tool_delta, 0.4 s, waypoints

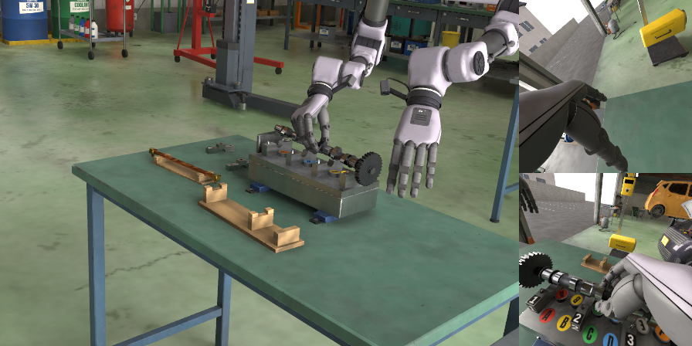R 176 467 1551, 26 88 -39, -75 -7 -66, 15, tips 15 30 124, 22 65 125, 5 55 125, -12 43 56, -28 40 50. L 289 400 1156, 0 100 0, 34 0 94, 96, tips 15 12 123, 26 -105 124, 5 -106 125, -16 -106 122, -40 -102 103. Base. Camera 609, 2 33 94, 100 -6 0

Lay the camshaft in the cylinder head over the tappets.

R497499502494505492485t505532486i499484494m500489494r500500500l500500500 L500499500 B500500500
